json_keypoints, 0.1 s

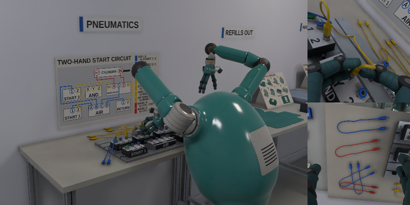R 320 -376 1109, 0 0 -100, 0 100 0, 126, tips 0 -75 146, 12 74 147, -12 74 147. L 456 63 934, 76 40 -52, 61 -71 35, 4, tips 0 8 126, 12 -5 128, -12 -21 132. Base. Camera -710 1297 1489, 64 -73 -24, -75 -66 2
{"right": {"points": [320.4, -375.9, 1229.5, 320.4, -449.0, 1109.5, 320.4, -302.9, 1109.5], "thumb": [0.0, -74.9, 145.6], "index": [11.5, 73.6, 146.7], "middle": [-11.5, 73.6, 146.7]}, "left": {"points": [364.7, 15.2, 996.7, 463.0, 54.2, 938.8, 448.3, 71.2, 930.2], "thumb": [0.0, 8.3, 125.9], "index": [11.5, -4.8, 128.1], "middle": [-11.5, -20.9, 131.7]}, "base": [0.0, 0.0, 0.000]}

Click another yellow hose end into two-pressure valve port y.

{"right": {"points": [320.2, -376.2, 1229.4, 320.3, -449.3, 1109.4, 320.3, -303.2, 1109.4]}, "left": {"points": [363.5, 15.5, 988.5, 460.8, 55.7, 930.1, 448.6, 69.9, 922.9], "thumb": [0.0, -4.3, 117.7], "index": [11.5, 4.7, 121.1], "middle": [-11.5, -1.8, 121.9]}}
